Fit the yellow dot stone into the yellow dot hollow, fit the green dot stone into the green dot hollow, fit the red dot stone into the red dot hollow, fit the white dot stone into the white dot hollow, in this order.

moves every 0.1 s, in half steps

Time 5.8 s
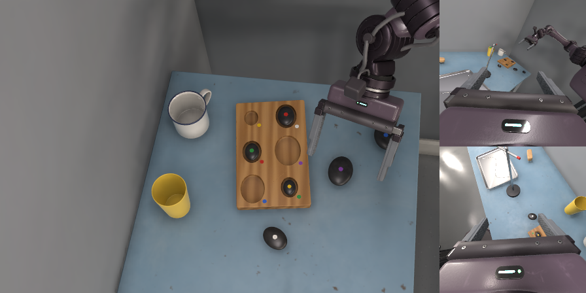C564 R524721344473573438411505545110e619673405 L557715205461507592585465539110e667693167

R504498499 L504498499
R497506503500502500500
R487520513500504500460
R477538522500512500460
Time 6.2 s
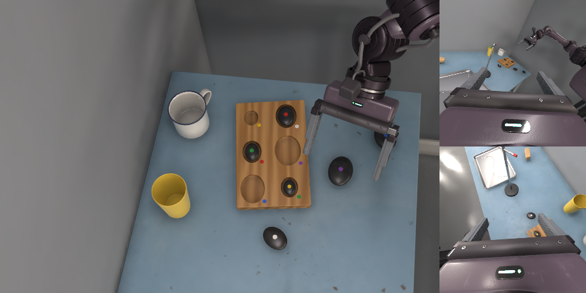C564 R522725345471573438412505547105e618673405 L558715205461507592585465539110e667693167

R468554526500522500460
R465560527500530502460
R469560528500536502460
R472558526500538500469
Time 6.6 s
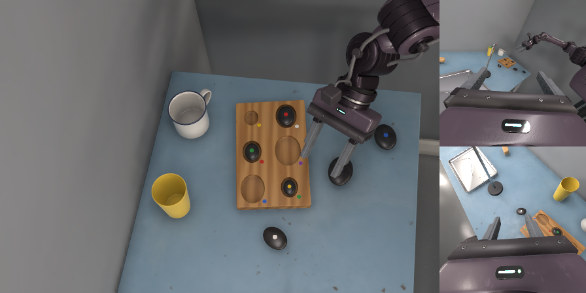C564 R515737351460573445423505563054e618675405 L557715205461507592585465539110e667693167

R474556523500538500500e497522503
R477554522500540502500
R477554520500540502500 L502500500
R479554520502538500500
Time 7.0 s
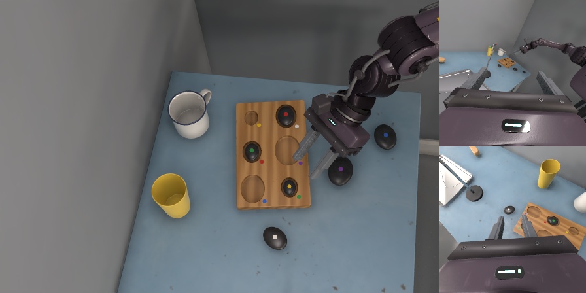C564 R508751356444573461447505585038e617679405 L557715205461507592585465539110e667693167

R480554518502538500500
R482556518500538500500
R482558518500538502500e470520497
R482560518500538502500
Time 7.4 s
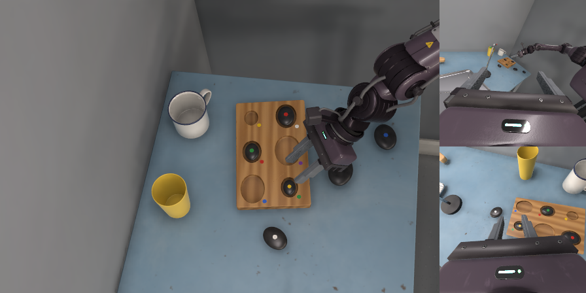C564 R503764361435573478473505596038e612682405 L557715205461507592585465539110e667693167

R484564517500538500500
R489564514500534500500
R492560510500526502500
R494550507500518500500
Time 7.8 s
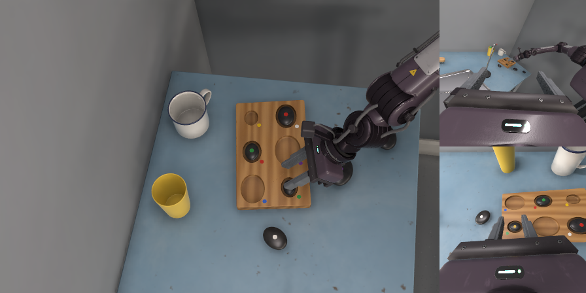C564 R500777363432573492494506600038e602684403 L557715205461507592585465539110e667693167

R499542506502512500500e462510487
R502532502502508500500e472510490
R502522500500504500500
R500510500
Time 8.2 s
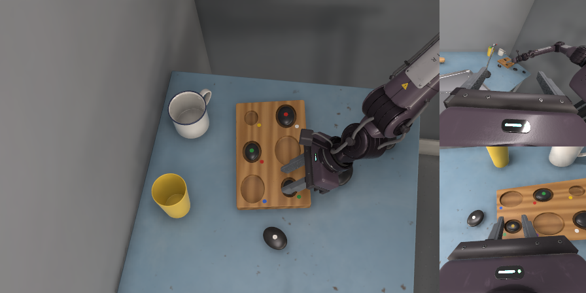C564 R499785364432573497501505600038e597685401 L557715205461507592585465539110e667693167

R504510501
hold
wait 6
R504496499
hold
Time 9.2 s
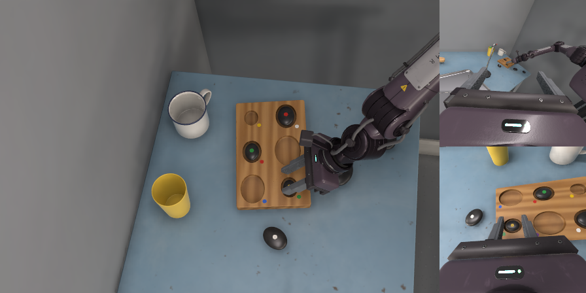C564 R499786364432573497501505600038e596685400 L557715205461507592585465539110e667693167

hold
R504496499502500500500
R505490495512500501500
R506486489520500500500
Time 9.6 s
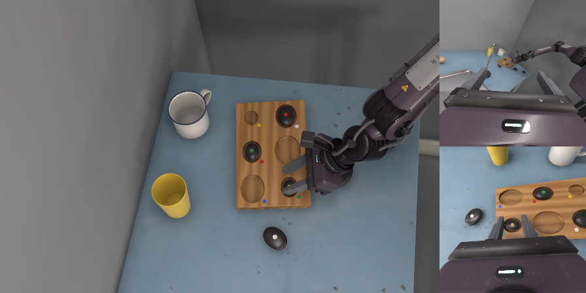C564 R500786364432573498501503600038e596685400 L557715205461507592585465539110e667693167

R504500491515500499500
R503518497
R502524502
R503520505500500502500
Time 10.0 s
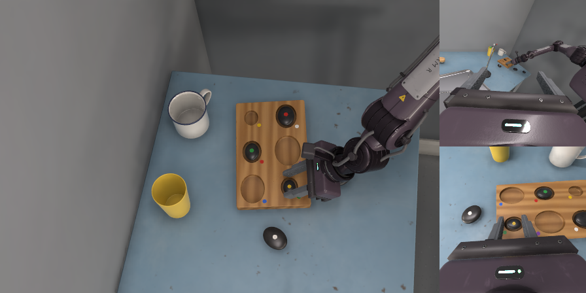C564 R500788363432573504501495600038e592685398 L557715205461507592585465539110e667693167

R504510509
R505500513
R504492511508500500500
R502490509516500500500
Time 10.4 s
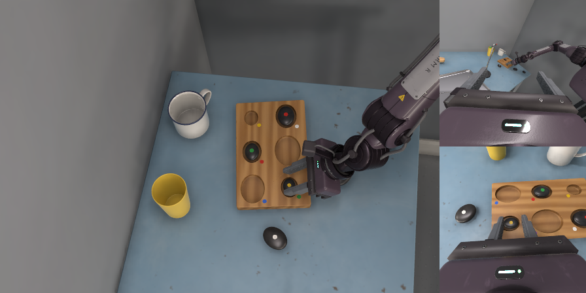C564 R500789365432573505501494600038e592685398 L557715205461507592585465539110e667693167

R502496502515500499500
R502504500510500500500
R502508500508500502500
R503508503506500499500
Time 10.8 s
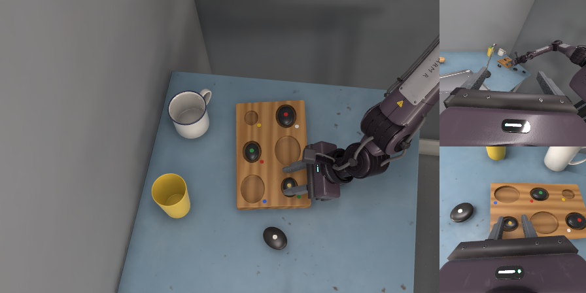C564 R500789365431572512501484599038e589685397 L557715205461507592585465539110e667693167

R503510505
R503510507
R503508505
hold
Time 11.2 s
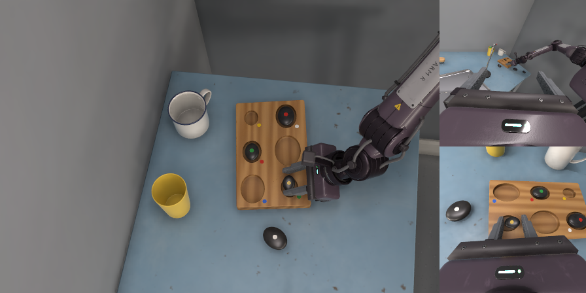C564 R500791366432572513501483598038e588686396 L557715205461507592585465539110e667693167

hold
hold
hold
R500498498500500500496
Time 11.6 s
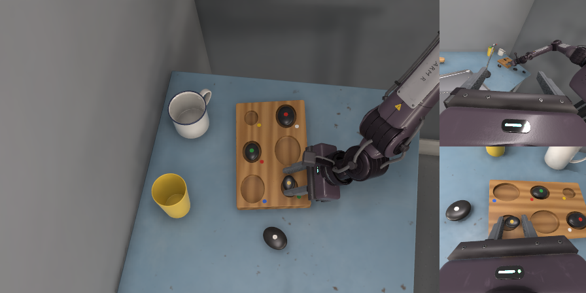C564 R500791366432572513501482598038e588686396 L557715205461507592585465539110e667693167

hold
R500498498
hold
R500498498500500502496
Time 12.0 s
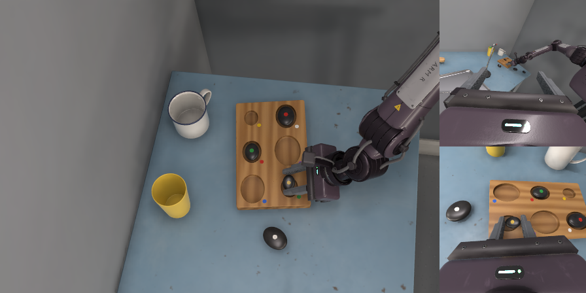C564 R500791366432572513501482598034e588686396 L557715205461507592585465539110e667693167

hold
R504498499500500500496
hold
R502498500500500500505
R502498500
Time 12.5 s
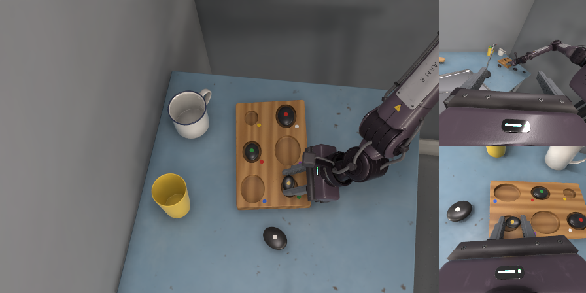C564 R500791365432572513501482598033e588686396 L557715205461507592585465539110e667693167

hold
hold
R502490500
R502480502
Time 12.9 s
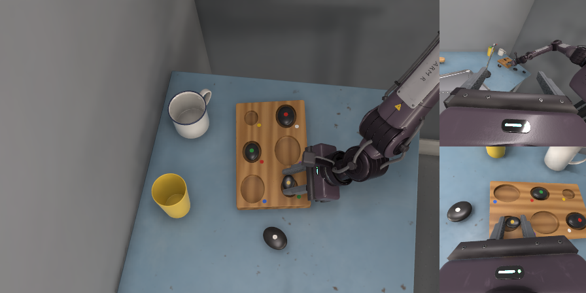C564 R500790365432572514501482598033e588686396 L557715205461507592585465539110e667693167

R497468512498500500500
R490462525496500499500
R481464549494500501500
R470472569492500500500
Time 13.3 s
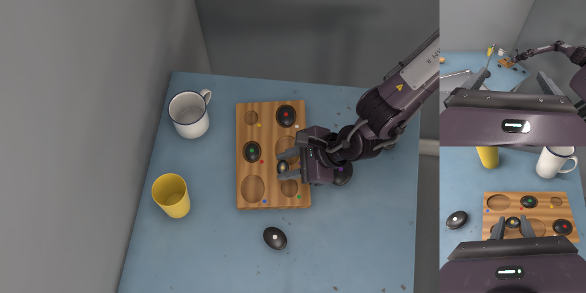C564 R496783374432572511501486599033e594684399 L557715205461507592585465539110e667693167

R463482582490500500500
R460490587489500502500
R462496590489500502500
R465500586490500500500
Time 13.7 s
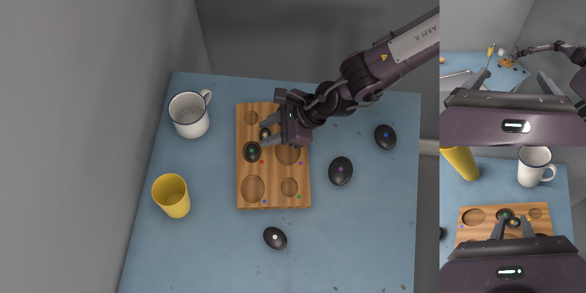C564 R488781390432573506501493600033e595684400 L557715205461507592585465539110e667693167

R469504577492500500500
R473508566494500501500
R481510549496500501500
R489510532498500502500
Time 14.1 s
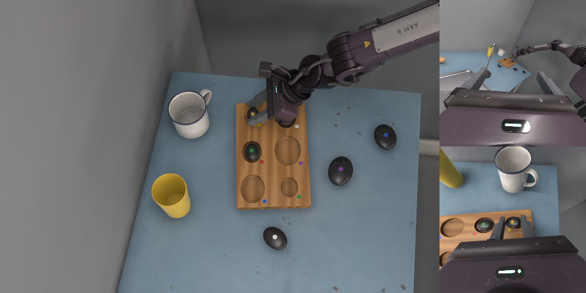C564 R481784406432573501501499600033e589685397 L557715205461507592585465539110e667693167

R495506515498502502500
R499504506
hold
hold
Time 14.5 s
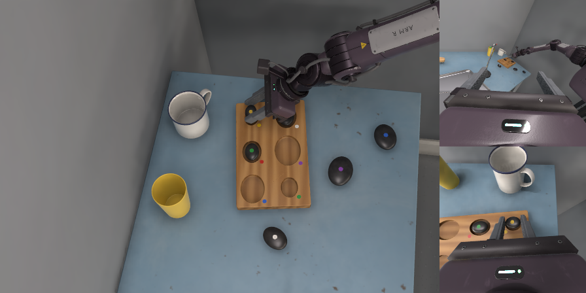C564 R481785408432573501501500600033e586686396 L557715205461507592585465539110e667693167

hold
R502500498500492500500
R502504498500486500500
R502510498500484500500
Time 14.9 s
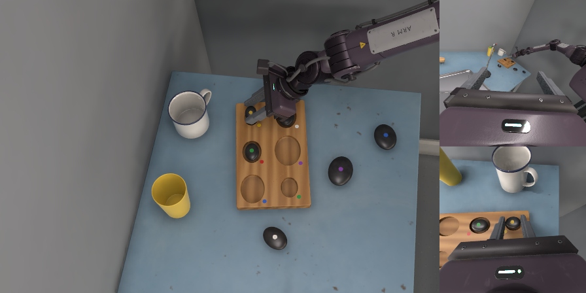C564 R481786407432573496495500600033e585686395 L557715205461507592585465539110e667693167

R502512498500486500500
R502512498500490502500
R504510501500494500512
R504504499500498500500
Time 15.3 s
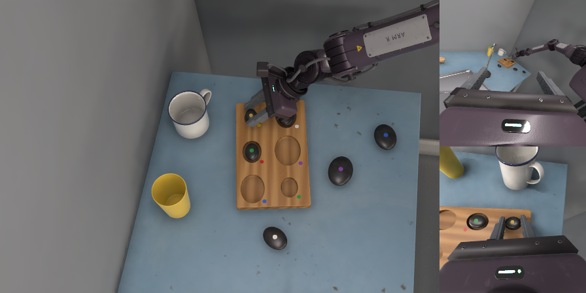C564 R480790407433573491488500599033e582688393 L557715205461507592585465539110e667693167

hold
hold
hold
hold
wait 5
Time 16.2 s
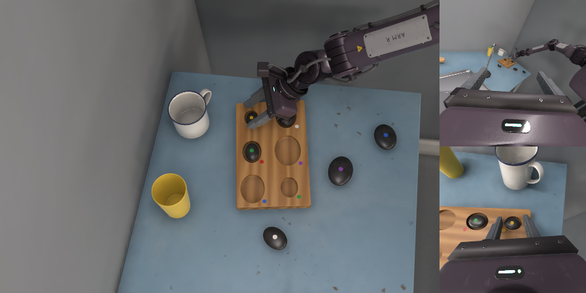C564 R481790407432573492488500599045e582688393 L557715205461507592585465539110e667693167

R503486497
R502476492500502498500
R502468482503508495500
R501466466504512491500
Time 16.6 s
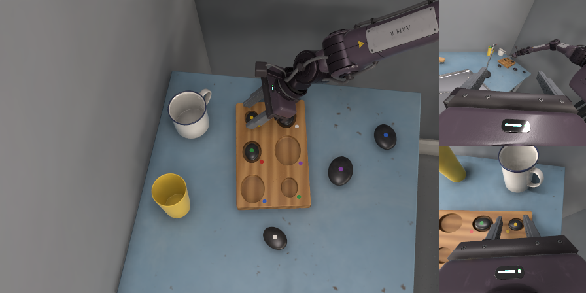C564 R480785404434575495492499600045e585686395 L557715205461507592585465539110e667693167

R501470447503516484500
R500480434505518479500
R501490433507520479500
R501500439506518481500
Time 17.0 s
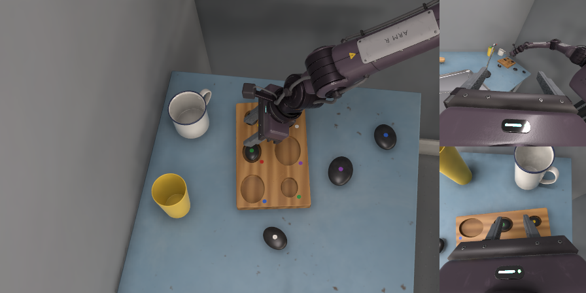C564 R480782391446584507505495600045e585685394 L557715205461507592585465539110e667693167

R500506455503514484500
R501508469503510488500
R503508484501506494500
R504506493
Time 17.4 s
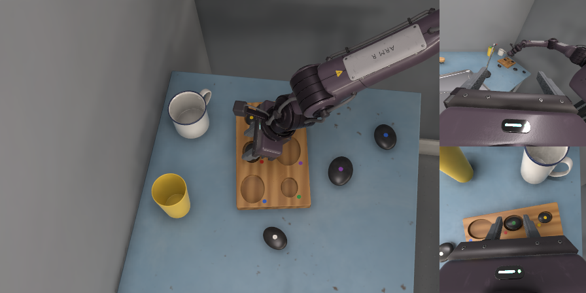C564 R480784385452587511511493599045e579687390 L557715205461507592585465539110e667693167

hold
hold
hold
R502498498500488500500
R504502499502480500500
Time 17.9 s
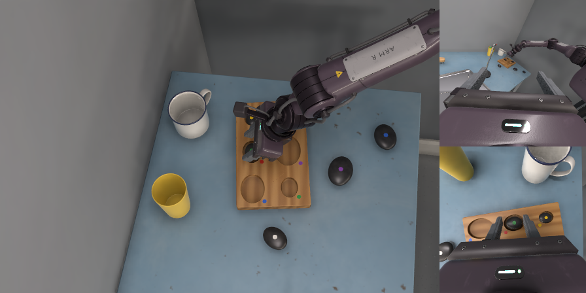C564 R480784385452587509508493599045e579687390 L557715205461507592585465539110e667693167

R506510501502486500500
R504516501500494500500
R502520502
R502518502
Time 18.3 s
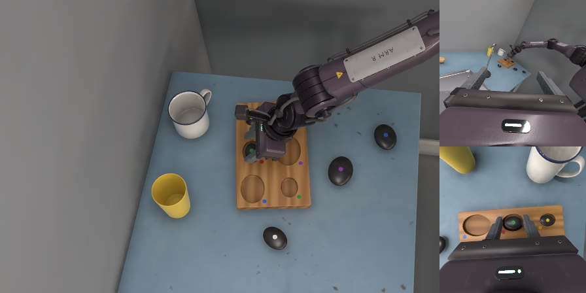C564 R480788385452587507501493600045e578687390 L557715205461507592585465539110e667693167

R503508507502500500500
R505500513504500501500
R505496513504500501500
R504496511504500499500
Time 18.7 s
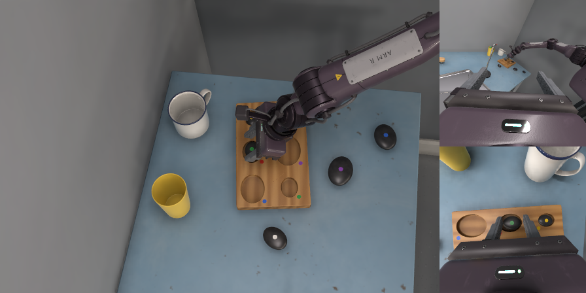C564 R480790387451587508501491600045e578687389 L557715205461507592585465539110e667693167

R503500507506500499500
R502506502508500502500
R502510500506500501500
R502508500504500499500
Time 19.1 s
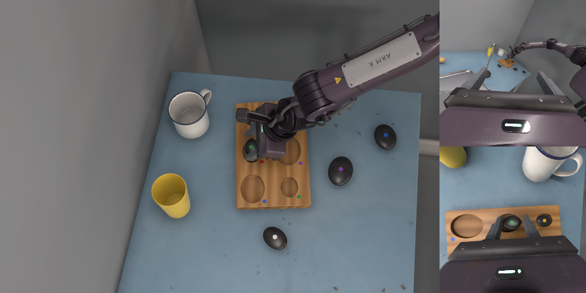C564 R480791388451587512501486599045e576688388 L557715205461507592585465539110e667693167

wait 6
R503500497
hold
hold
R504500499500500500500
R503498497500500500496
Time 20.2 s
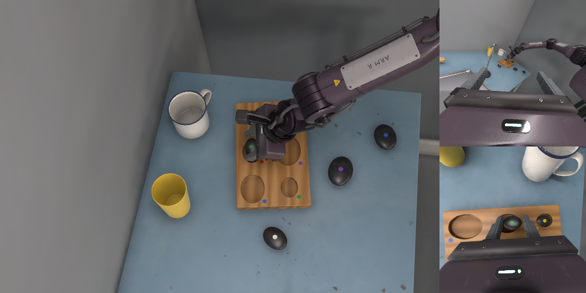C564 R480791388452586513501485599045e576688388 L557715205461507592585465539110e667693167

R503498497502500500500
hold
hold
R501500494
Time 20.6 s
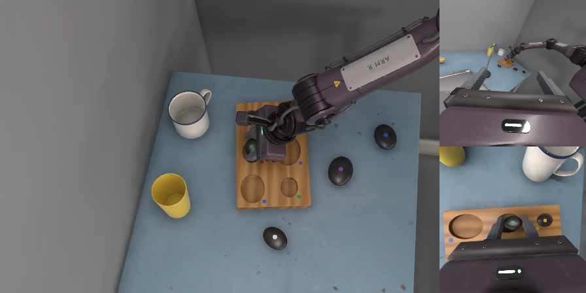C564 R480791388452586514501484599041e576688388 L557715205461507592585465539110e667693167

R500498498500500500496
hold
R502498498500500500496
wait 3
R502490498
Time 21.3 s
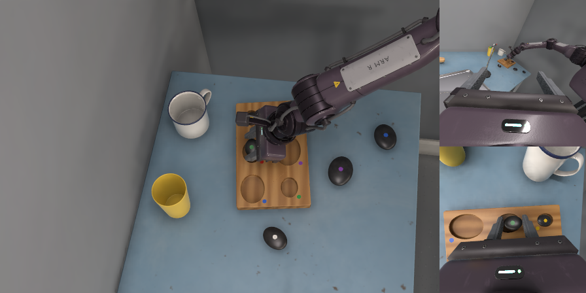C564 R480791388452586514501484599041e576688388 L557715205461507592585465539110e667693167

R502480498
R510468494498500500500
R518460482496500501500
R533462462494500501500
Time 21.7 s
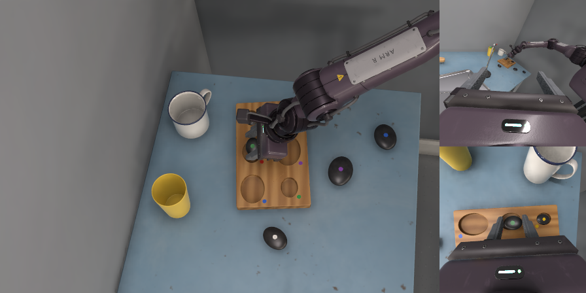C564 R482786386452587513501486599041e579686391 L557715205461507592585465539110e667693167

R547472445490500500500
R555486434488500499500
R556496431487500501500
R551506436490500500500
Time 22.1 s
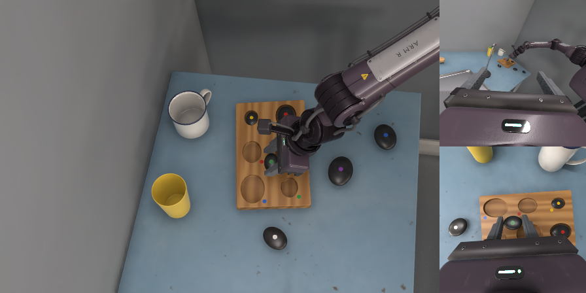C564 R491782374451587507501493600041e587684396 L557715205461507592585465539110e667693167

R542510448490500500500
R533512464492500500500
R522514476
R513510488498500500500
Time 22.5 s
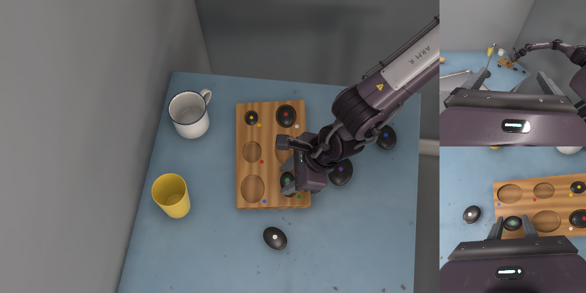C564 R499785364451587501501499600041e588684396 L557715205461507592585465539110e667693167

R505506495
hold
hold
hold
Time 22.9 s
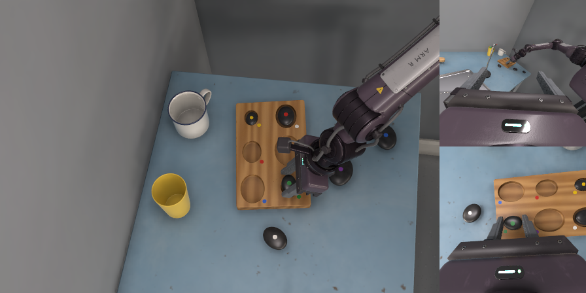C564 R500786363451587501501500600041e588684396 L557715205461507592585465539110e667693167

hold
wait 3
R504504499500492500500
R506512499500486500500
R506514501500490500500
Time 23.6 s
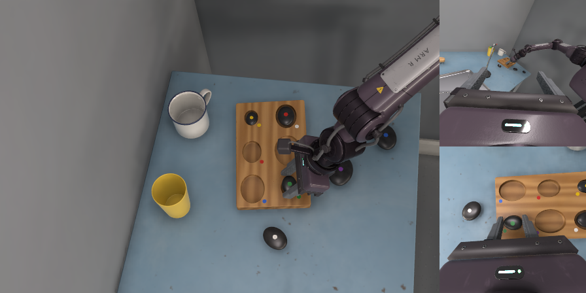C564 R500787363452588499497500600041e588684396 L557715205461507592585465539110e667693167

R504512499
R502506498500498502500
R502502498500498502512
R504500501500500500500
